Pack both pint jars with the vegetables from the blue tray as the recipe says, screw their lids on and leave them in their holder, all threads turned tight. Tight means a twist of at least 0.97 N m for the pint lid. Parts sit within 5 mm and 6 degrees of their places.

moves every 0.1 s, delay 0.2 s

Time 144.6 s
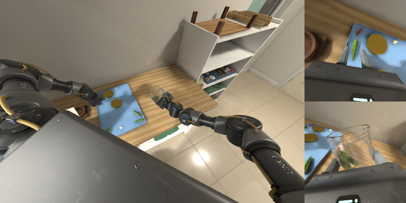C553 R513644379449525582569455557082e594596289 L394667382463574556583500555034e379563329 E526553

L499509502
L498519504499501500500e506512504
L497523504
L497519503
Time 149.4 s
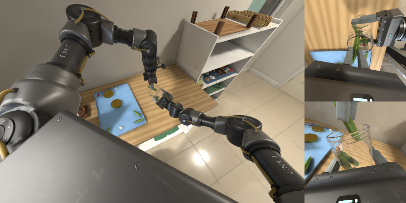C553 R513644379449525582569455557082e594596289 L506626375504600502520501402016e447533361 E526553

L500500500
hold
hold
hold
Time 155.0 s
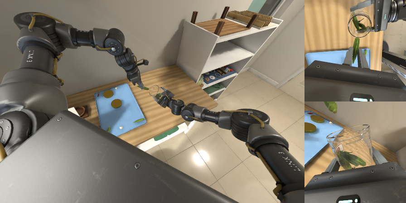C553 R515643379449532580557443559082e596589292 L491619370530595505519499402016e411536353 E526553

hold
hold
L500500499
L506503500
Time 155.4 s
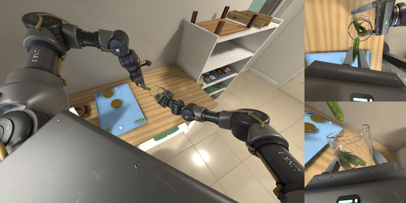C553 R515643379449532580557443559082e596589292 L494620371530595506520499402016e416536355 E526553

L514509502500499500500
L520514503500498500500
L522515504
L523514504
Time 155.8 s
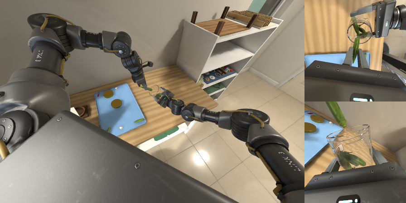C553 R515643379449532580557443559082e596589292 L497622371530595506521499402016e418537356 E526553

L523514504e525505507
L522513503
L520512503
L514509502500500500510
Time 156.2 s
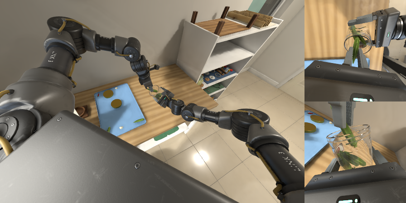C553 R515643379449532580557444559082e596589292 L508629373530595506522499402016e431540360 E526553

L507504501500500500508
hold
hold
hold
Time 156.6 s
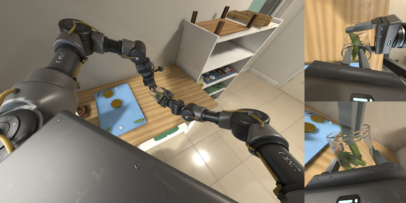C553 R515643379449532580557444559082e596589292 L511632374530595505522499402024e434542361 E526553

hold
hold
hold
hold
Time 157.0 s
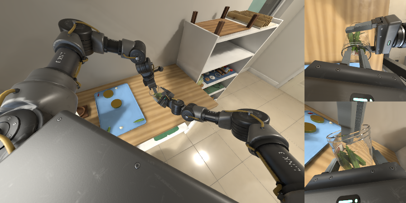C553 R515643379449532580557444559082e596589292 L511632374530595506522499402024e435542361 E526553

L492486497500500499500
R500499501499500500500 L485476491499500497500
R496499512 L482482473495501491500
R490498523500501501500 L481498454490503484500
R487499529500501503500 L477513446490504479500
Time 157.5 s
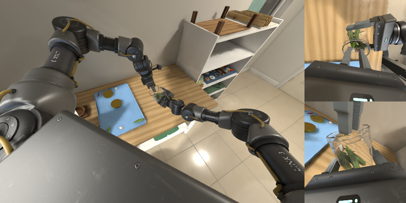C553 R515643380449533580558444560082e594589292 L508626371533594505522497402024e424540358 E526553

R489501525499502504500 L471522446493503478510
R497501502499502504500 L465530453498500481500e433534461
R506500478500501503500 L461536461501498485500
R511499467500501503500 L460544469504496490500
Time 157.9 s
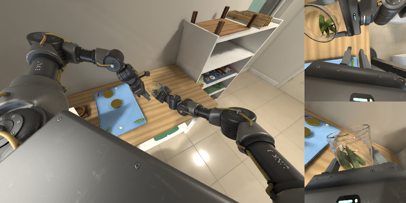C553 R512643390449532580560447559082e586591294 L500630353554584493515482403024e404551350 E526553

R510499471 L461549477505495494500
R505500483 L468549485504496497500
R501501495500500501500 L474549491503497498500
L486541496
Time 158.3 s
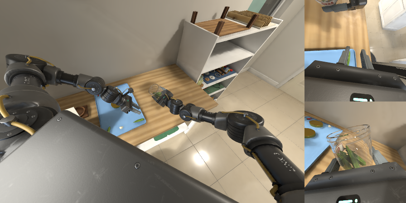C553 R514643381450530581563449558082e594592292 L483647341567574500517484403034e384562335 E526553

L495532498
L500517499500499500500
R501498498
L500500499
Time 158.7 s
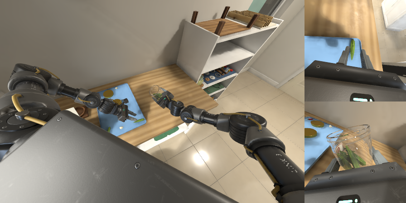C553 R515643379449530581564450558082e596592290 L477664338568573503519486403034e384570332 E526553

hold
hold
hold
hold
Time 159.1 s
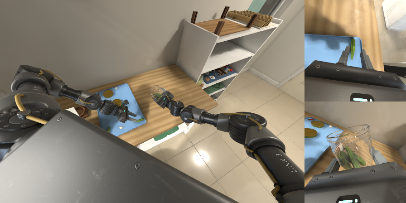C553 R514643379449530581564450558082e596592290 L477666338568573504520486403034e384571333 E526553

L501499500
hold
hold
hold
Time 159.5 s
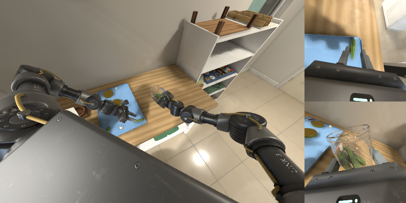C553 R514643379449530581564450558082e595592290 L477666338568573504520486403034e384571333 E526553

L503510500e508505506
L505519501500501500500
L506522501
L504519501
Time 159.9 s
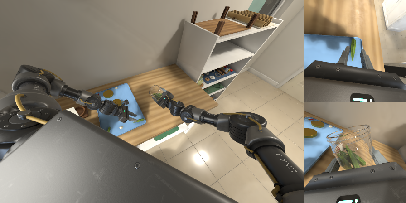C553 R514643379449530581564450558082e596592290 L477667338568573504520486403034e385572334 E526553

L503512500
L502506500500500500476
hold
hold
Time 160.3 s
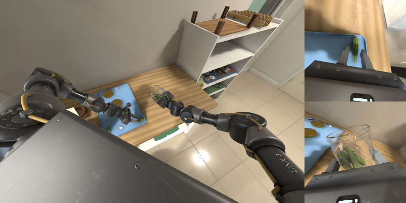C553 R514643379449530581564450558082e595593290 L479675338568573503519486403034e390577336 E526553

L500500500
hold
hold
L500497499500500500495
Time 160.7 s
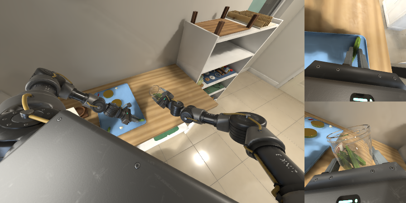C553 R514643379449530581564450558082e595593290 L479675339568573503519486403015e390577336 E526553

L500484499
L501468500
L504455500499501500500
L509448500497503501500
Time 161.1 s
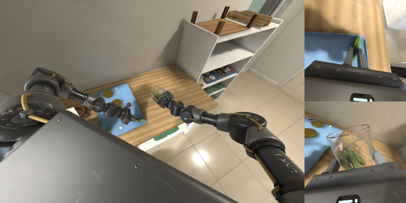C553 R514643379449530581564450558082e596593290 L479673338568573503519486403015e389576336 E526553

L517444501494506503500e501469509
L524441503491508505500
L528441504489509507500
L530444507488509509500
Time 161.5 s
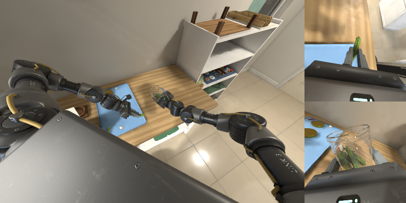C553 R514643379449530581564450558082e596592291 L484649339567574495514481403015e387561338 E526553

L528447515488509516500
L524451525489508523500e567450541
L515457538494505531500
L507462548500503537500
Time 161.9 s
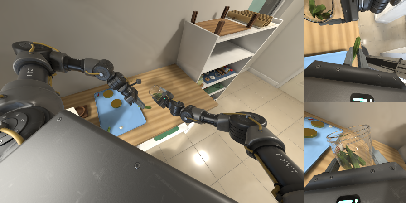C553 R514643379449530581564450558082e596592290 L494630342555580478507469405015e398551347 E526553

L500469550506502537500
L498477546510502532500e587452504
L504493530508502520500e566469498
L510506516504501509500
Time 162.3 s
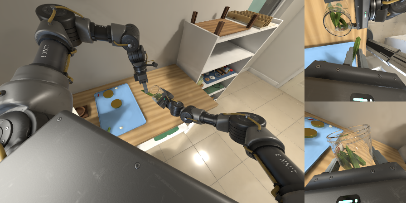C553 R514644379449530581564450558082e595593290 L497615360513596474517472406014e432530358 E526553

L508510505
L503505502501500501500
hold
hold
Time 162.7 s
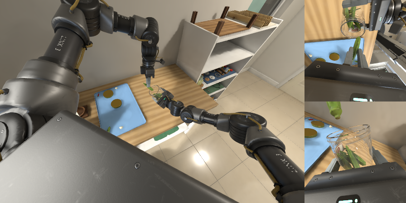C553 R514643379449530581564450558082e595592290 L499614369495598480520481404014e451523358 E526553

hold
hold
L505505501505496501500
L511510503509493503500
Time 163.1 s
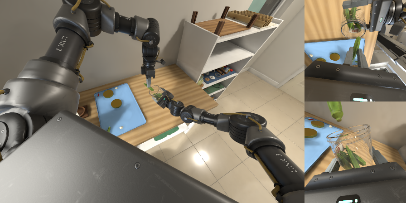C553 R514643379449530581564450558082e595592290 L500615369494598481520482404014e451522358 E526553

L516517504507494503500
L520520503
L520521503
L518519503501500500510
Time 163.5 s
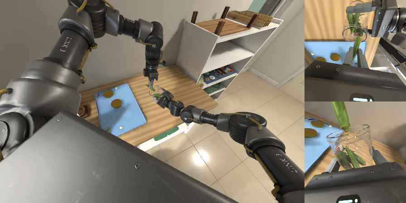C553 R514643379449530581564450558082e596593290 L505620370492599488527491404014e459526359 E526553

L510512502501500500509
hold
hold
hold
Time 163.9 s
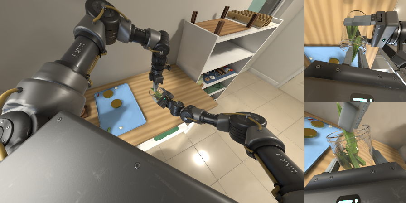C553 R514643379449530581564450558082e595592290 L510626371492599489527491404024e464530359 E526553

hold
hold
L495485500500498500500
R500500500501500500500 L489472498501494501500
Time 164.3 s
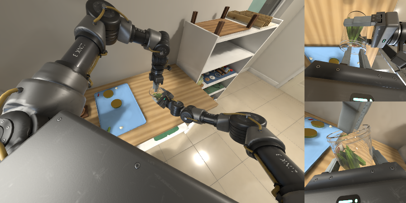C553 R514643379449530581564450558082e596592290 L511626371492599489527492404023e464530359 E526553

L480478494502480503500
L474494489503465506500
L471509487503455508500e480503502
L472516486502452509511e484504502
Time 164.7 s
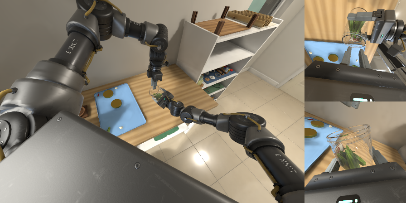C553 R514643379449529581564450558082e595593290 L505619370491599489545494411023e456526359 E526553

L472520486501450510500e483511503
L472520485499449510500
L471519483499450510500
R499498502 L471518482499450510500
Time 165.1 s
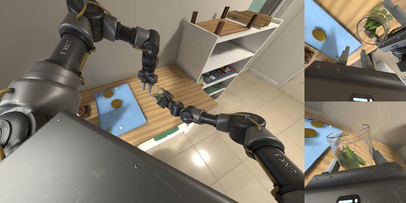C553 R514644379449529581564450558082e595593290 L493625364487598484592506460034e448531360 E526553

R496499512500499499500 L471518480501450511500e473514500
R493499524 L473516479503450512500e476507498
R491498530500500498500 L475514477504451514500e480507498
R493498525500500498500 L476513476504451515500
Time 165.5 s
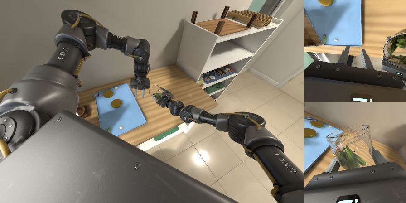C553 R514643382449529581563449559082e591592292 L482633357487596475593520530034e437537360 E526553

R499498502501500498500 L476513475501451517500
R507499479 L475513475498451517500
R511499469500500499500 L476512475497452516500
R511499473 L476511475496452516500e471514493
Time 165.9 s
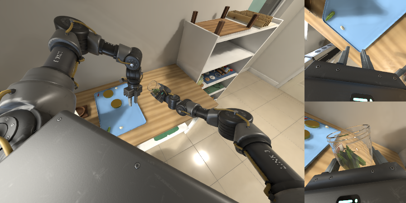C553 R512643388449530581562447558082e590592292 L472639347486594469546534582034e429543359 E526553

R505499483 L473512477497452517500
L468513480499453519500
L465513482500454522500
L463511483500455525500
